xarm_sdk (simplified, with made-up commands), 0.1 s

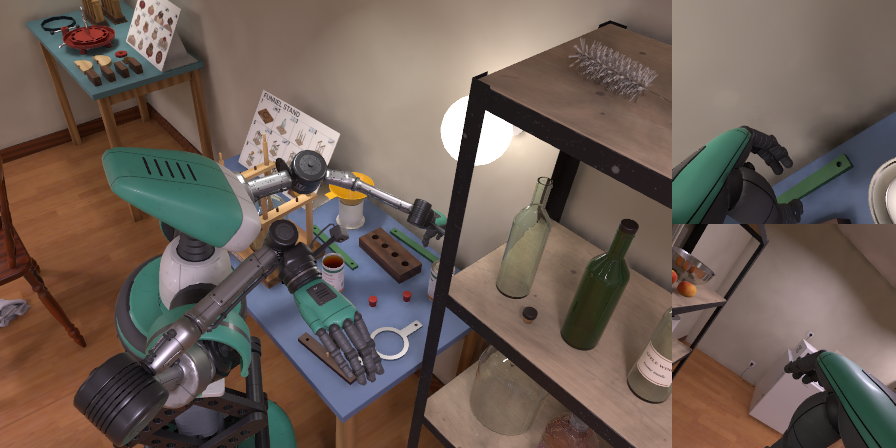R 317 -358 1279, 22 -43 -88, 40 -78 48, 96, tips 15 -12 123, 21 106 124, 4 106 125, -13 107 122, -28 104 102. L 703 343 839, -6 18 -98, -80 -59 -6, 36, tips 15 -21 124, 24 -72 125, 6 -72 125, -10 -40 66, -21 -39 59. Base. Camera 194 -896 2045, 13 74 -66, 99 -16 1
right.set_servo_cartesian([316.5, -357.9, 1278.6, 151.2, 0.1, 27.0])
right.set_gripper_position(850)
right.move_thumb(15.0, -12.1, 123.0)
right.move_index(21.1, 105.7, 124.2)
right.move_middle(4.0, 106.4, 125.3)
right.move_ring(-12.5, 106.7, 121.6)
right.move_little(-28.1, 104.4, 102.2)
left.set_servo_cartesian([703.5, 343.2, 838.8, -176.3, 10.3, -52.9])
left.set_gripper_position(319)
left.move_thumb(14.9, -21.2, 124.1)
left.move_index(23.6, -72.2, 125.2)
left.move_middle(6.2, -72.3, 125.4)
left.move_ring(-9.9, -40.1, 66.3)
left.move_little(-21.0, -39.5, 59.3)
base.move(0.0, 0.0, 0.0)

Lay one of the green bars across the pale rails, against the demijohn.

right.set_servo_cartesian([315.9, -357.7, 1278.9, 151.2, 0.1, 26.9])
right.move_thumb(14.9, -12.0, 123.1)
right.move_index(21.1, 105.6, 124.3)
right.move_ring(-12.6, 106.7, 121.6)
left.set_servo_cartesian([709.6, 372.3, 796.2, -174.0, 6.3, -56.1])
left.set_gripper_position(317)
left.move_thumb(14.9, -21.1, 124.1)
left.move_index(23.6, -72.0, 125.1)
left.move_middle(6.2, -71.9, 125.0)
left.move_ring(-10.0, -39.5, 65.8)
left.move_little(-20.8, -39.5, 59.3)
base.move(0.0, 0.1, 0.0)
